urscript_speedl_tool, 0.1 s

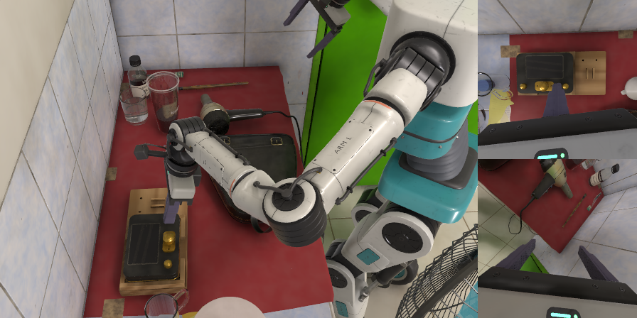R 191 758 1251, -44 86 24, -56 -48 68, 112. L -152 877 667, -23 97 -5, -20 0 98, 0. Base. Camera 982, 1 72 70, 100 -1 0

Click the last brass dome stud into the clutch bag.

speedl(in_tool([0.000, 0.000, 0.000, 0.00, 0.00, 0.00]), a=5) # right
rq_move(32) # right
speedl(in_tool([0.023, -0.099, -0.002, 0.15, -0.06, -0.64]), a=5) # left
rq_move(254) # left
set_base([0.000, 0.000, 0.00])
